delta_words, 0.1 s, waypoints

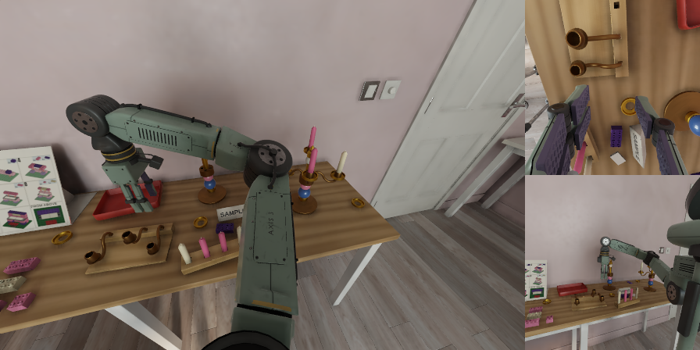R -338 360 372, -1 100 4, -9 -4 100, 52. Base. Camera 561, 0 59 80, 100 0 0

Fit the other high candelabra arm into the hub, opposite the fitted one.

R left 14 down 10 near 12 tipaway 0 B500500500
